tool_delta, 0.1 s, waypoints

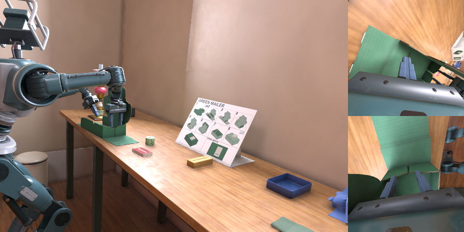R -312 366 1494, 2 100 2, -73 3 -68, 50. L -493 372 1741, 55 81 -22, 70 -59 -40, 0. Base. Camera 1226, 2 19 98, 100 -8 0

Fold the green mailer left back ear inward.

R501505518496500500499 L540483493479506487500 B500500501
